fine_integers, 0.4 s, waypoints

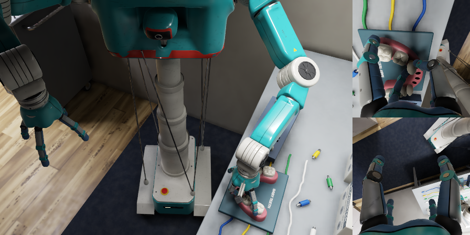R 556 -219 405, 0 0 -100, 0 100 0, 126, tips 0 -73 123, 72 0 123, 0 72 123, -72 0 123. L 512 268 73, 1 0 -100, 43 -91 0, 15, tips 0 15 123, 80 0 120, 0 -14 122, -80 0 120. Base. Camera 982 115 988, -64 -6 -76, -5 100 -3
55562,-21856,40487,-1,-31397,-2,12610,0,-7257,12321,7238,0,12328,0,7240,12327,-7239,0,12327,51189,26825,7280,30622,6837,79,1530,0,1457,12273,7950,0,11954,0,-1412,12238,-7968,0,11981,0,0,0

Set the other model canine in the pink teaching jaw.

55564,-21854,40487,-3,-31407,-3,12610,0,-7253,12323,7235,0,12329,0,7235,12329,-7235,0,12329,51183,26883,6241,30612,6837,90,28,0,978,12118,7959,0,11946,0,-774,12020,-7997,0,11966,0,4,1
